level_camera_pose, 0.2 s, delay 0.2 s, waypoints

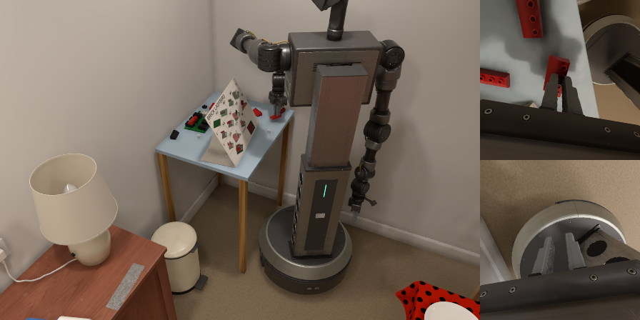R 629 1591 1443, 1 99 -16, -38 -15 -91, 20. L 208 1185 1865, 0 100 0, 55 0 -84, 8. Base. Camera 2042, 0 63 77, 100 0 0
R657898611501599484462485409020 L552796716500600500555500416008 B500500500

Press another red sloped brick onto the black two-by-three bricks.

R657898611501598483462484409020 L532789724500600501563501423000
